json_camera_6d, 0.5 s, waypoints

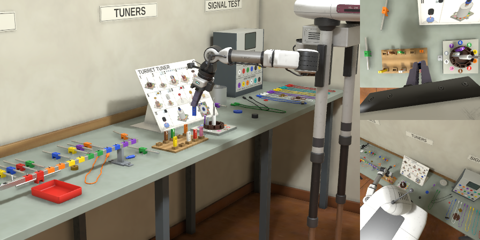R 61 -69 2339, -33 86 39, 45 -22 86, 8. Base. Camera 659, -1 -97 -24
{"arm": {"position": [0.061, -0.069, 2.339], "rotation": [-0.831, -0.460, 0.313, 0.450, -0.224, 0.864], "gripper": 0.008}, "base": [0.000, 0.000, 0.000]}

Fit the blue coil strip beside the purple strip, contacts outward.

{"arm": {"position": [0.090, -0.097, 2.423], "rotation": [-0.158, -0.587, 0.794, 0.986, -0.047, 0.162], "gripper": 0.005}, "base": [0.000, 0.000, 0.000]}
